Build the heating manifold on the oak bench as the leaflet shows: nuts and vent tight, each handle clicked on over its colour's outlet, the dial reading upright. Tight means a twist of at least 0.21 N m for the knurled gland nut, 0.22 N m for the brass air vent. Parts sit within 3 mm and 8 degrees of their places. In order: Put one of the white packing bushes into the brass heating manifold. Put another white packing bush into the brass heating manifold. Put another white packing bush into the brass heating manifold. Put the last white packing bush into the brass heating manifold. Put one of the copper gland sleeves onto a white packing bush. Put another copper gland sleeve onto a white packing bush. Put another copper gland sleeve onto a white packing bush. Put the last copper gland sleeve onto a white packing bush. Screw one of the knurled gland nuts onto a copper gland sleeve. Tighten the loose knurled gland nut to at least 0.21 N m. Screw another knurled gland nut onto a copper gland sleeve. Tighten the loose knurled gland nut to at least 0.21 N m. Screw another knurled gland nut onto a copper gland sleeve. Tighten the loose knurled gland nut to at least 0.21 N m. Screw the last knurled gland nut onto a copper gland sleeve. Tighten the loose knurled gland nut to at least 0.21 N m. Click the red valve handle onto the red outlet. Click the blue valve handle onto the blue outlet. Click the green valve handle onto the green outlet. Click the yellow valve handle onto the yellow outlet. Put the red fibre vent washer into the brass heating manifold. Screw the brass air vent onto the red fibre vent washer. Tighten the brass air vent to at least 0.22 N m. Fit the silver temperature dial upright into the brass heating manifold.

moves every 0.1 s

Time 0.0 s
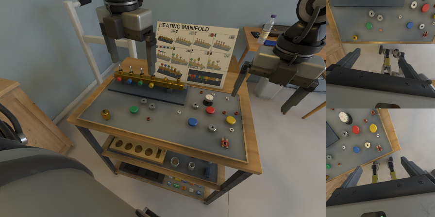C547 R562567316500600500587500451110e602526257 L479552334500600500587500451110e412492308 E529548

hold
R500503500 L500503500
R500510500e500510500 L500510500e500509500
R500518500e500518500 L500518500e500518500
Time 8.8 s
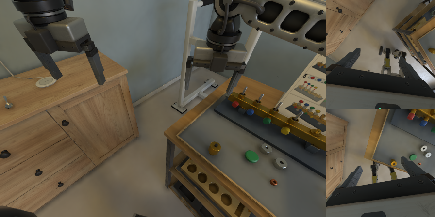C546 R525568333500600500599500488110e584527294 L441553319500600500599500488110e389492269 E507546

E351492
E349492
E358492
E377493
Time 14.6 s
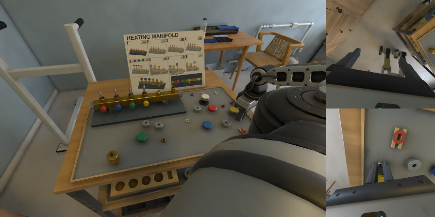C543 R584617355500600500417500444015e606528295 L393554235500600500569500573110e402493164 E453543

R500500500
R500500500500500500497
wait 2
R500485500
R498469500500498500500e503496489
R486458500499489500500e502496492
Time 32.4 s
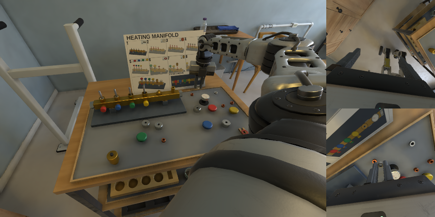C543 R542603398500600500599500489015e575538335 L393554235500600500569500573110e402493164 E453543

R451470483500495500500
R449474482500494500500e486497509
R448477482499494500500e481495511
R447478481499494500500e476498512
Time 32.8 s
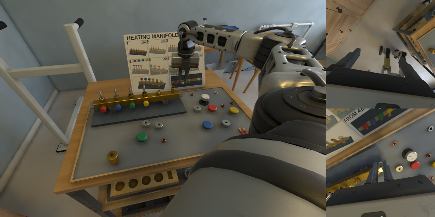C543 R519591390500600500600500498015e569536338 L393554235500600500569500573110e402493164 E453543

R447480481500494500500
R446482481500494500500
R446483481499494500500
R445485481500494500500
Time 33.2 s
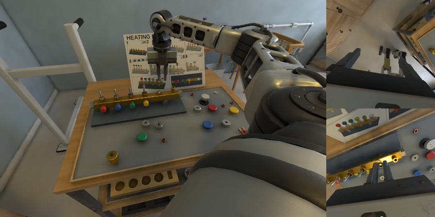C543 R495582382500600500600500508015e556536343 L393554235500600500569500573110e402493164 E453543

R445488481500494500500
R444491480500494501500
R446496481500494501500
R459504486500495500500
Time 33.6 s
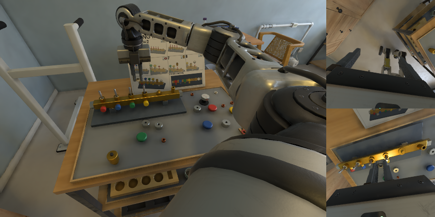C543 R471578373500600500599500517015e537535346 L393554235500600500569500573110e402493164 E453543

R475509491500496500500
R489507496
R497503499
hold
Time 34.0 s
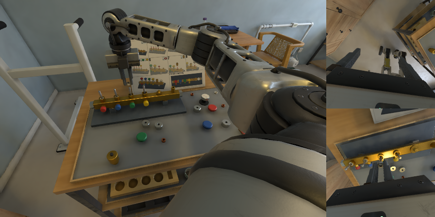C543 R464581371500600500598500520015e531536346 L393554235500600500569500573110e402493164 E453543

hold
R501504500
R501507500
R500509500
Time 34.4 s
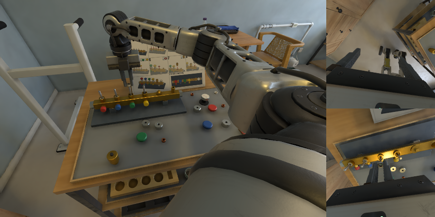C543 R464583371500600500598500520015e531537346 L393554235500600500569500573110e402493164 E453543

R500510500
R500513500
R500517500
R500519500
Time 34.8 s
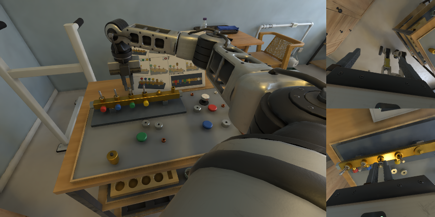C543 R464589371500600500598500520015e532539346 L393554235500600500569500573110e402493164 E453543

R500517500
R500511500
R500505500
hold
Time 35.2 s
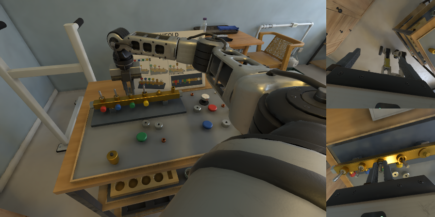C543 R464594370500600500598500520015e532541345 L393554235500600500569500573110e402493164 E453543

hold
hold
R500500500500500500513
hold
hold
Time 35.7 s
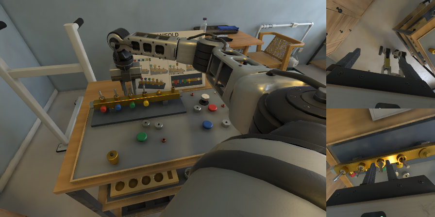C543 R464594370500600500598500520028e532542345 L393554235500600500569500573110e402493164 E453543

hold
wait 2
R498493510500502500500
R497486520500505500500
R501483524500506500500
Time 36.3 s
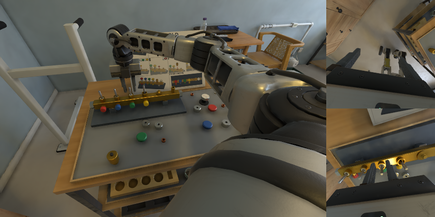C543 R464591375500600500599500517028e529540345 L393554235500600500569500573110e402493164 E453543

R511483526500506500500
R529486527500506500500
R547492526500507500500
R557497522500507500500
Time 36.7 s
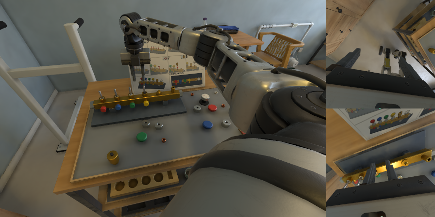C543 R476585386500600500600500507028e535537346 L393554235500600500569500573110e402493164 E453543

R559500517500506500500
R559503514500506500500
R560505513500506500500
R560507512500506500500
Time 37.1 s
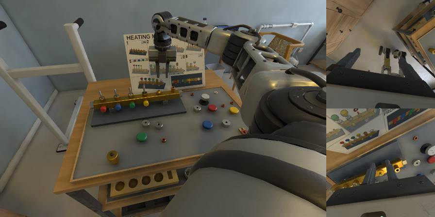C543 R502586393500600500600500497028e554537343 L393554235500600500569500573110e402493164 E453543

R560508510500507500500
R560509509500507500500
R560511509500506499500
R559513509500506499500
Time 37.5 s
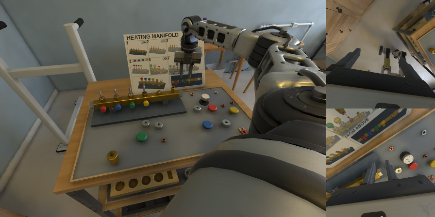C543 R529590398500600500599500487028e569537338 L393554235500600500569500573110e402493164 E453543

R559514508500507500500
R559517507500507500500
R557520506500506500500
R554525506500506500500
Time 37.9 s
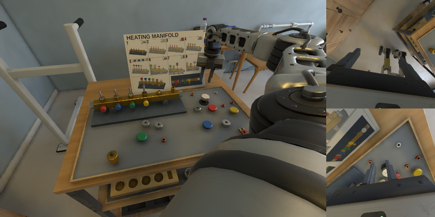C543 R555598401500600500597500477028e578536333 L393554235500600500569500573110e402493164 E453543

R550529505500506500500
R535528503500506499500
R518524502501505499500
R506514501
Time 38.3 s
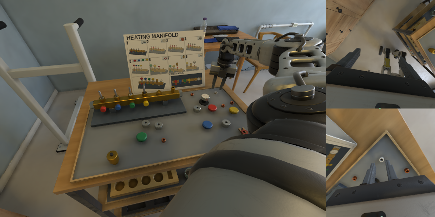C543 R571610402500600500595500469028e578538332 L393554235500600500569500573110e402493164 E453543

hold
R500500500
hold
R500501500
R499506500
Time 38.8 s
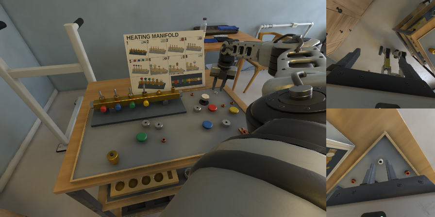C543 R571611402500600500595500469028e578538333 L393554235500600500569500573110e402493164 E453543

R499512500
R500513500
R501509500
R500505500
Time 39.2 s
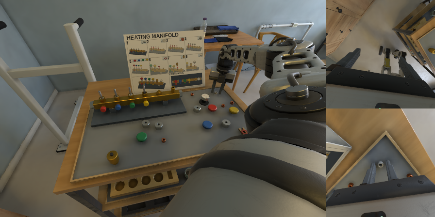C543 R571616402500600500595500469028e577540333 L393554235500600500569500573110e402493164 E453543

hold
hold
R500500500500500500485
hold
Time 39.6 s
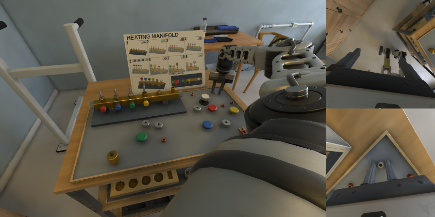C543 R571616402500600500595500469015e576540333 L393554235500600500569500573110e402493164 E453543

R500501500
R500501500500500500497
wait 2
R491490498500497500500
R481479494500494500500
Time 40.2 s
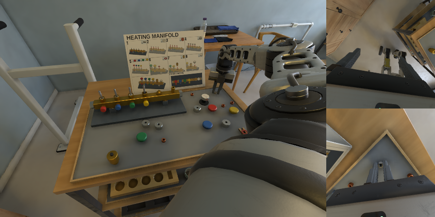C543 R570615402500600500596500470015e577539333 L393554235500600500569500573110e402493163 E453543

R468471490500493500500
R456470486499492500500
R450471485499492500500
R449473484500492500500
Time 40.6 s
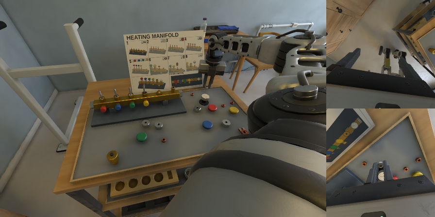C543 R552602396500600500598500482015e580535331 L393554235500600500569500573110e402493164 E453543

R448475483500492500500
R447477483499492501500
R446478484499492501500e484499512
R446479484500492500500e479498514
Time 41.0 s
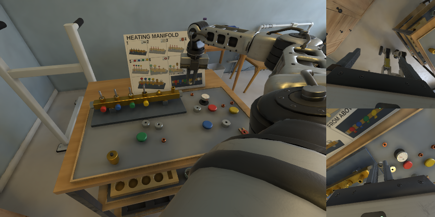C543 R528592389500600500600500494015e575536334 L393554235500600500569500573110e402493164 E453543

R446480483500492500500
R446481483499492500500
R445482483500492500500
R445484483500492500500
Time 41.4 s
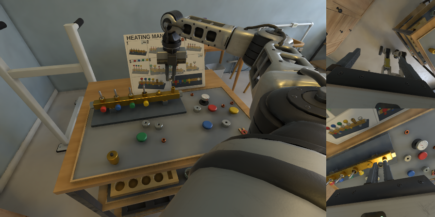C543 R504583382500600500600499507015e563536341 L393554235500600500569500573110e402493164 E453543

R444487482499492501500
R446492483500493501500
R459501487500494500500
R474507492500495500500
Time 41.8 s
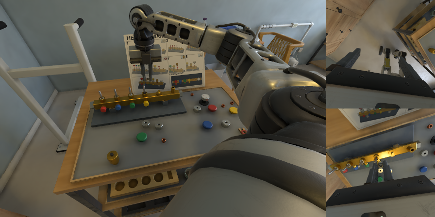C543 R482579375500600500598500517015e547537345 L393554235500600500569500573110e402493164 E453543

R488507496
hold
R500500500500499500500
hold
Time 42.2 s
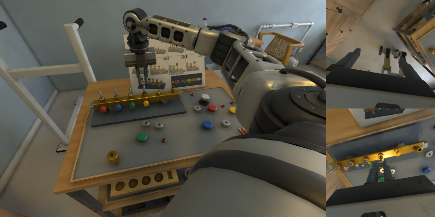C543 R479581373500600500598500520015e544537345 L393554235500600500569500573110e402493164 E453543

hold
R501504500
R501508500
R500510501
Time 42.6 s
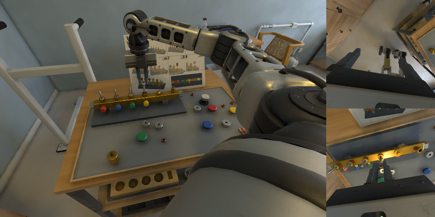C543 R479583373500600500598500521015e544538345 L393554235500600500569500573110e402493164 E453543

R500510501
R500514500
R500517500
R500518500
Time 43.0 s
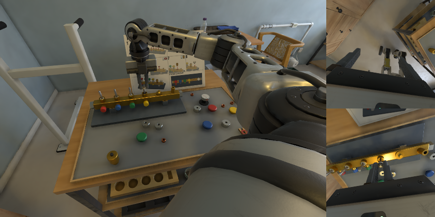C543 R479589374500600500598500521015e545540345 L393554235500600500569500573110e402493164 E453543

R500517500
R500512500
R500505500
R500501500
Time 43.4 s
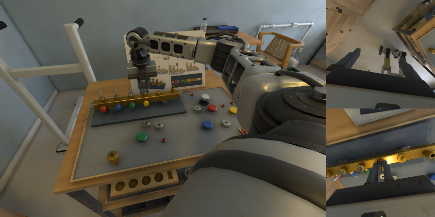C543 R479594374500600500598500521015e545542345 L393554235500600500569500573110e402493164 E453543

hold
hold
R500500500500500500513
hold
hold
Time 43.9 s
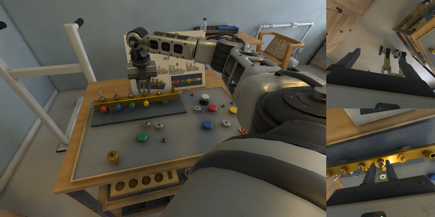C543 R479594374500600500598500521028e545542345 L393554235500600500569500573110e402493164 E453543

hold
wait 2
R502493491500502500500
R505487481500503500500
R510483477500503500500e517492498
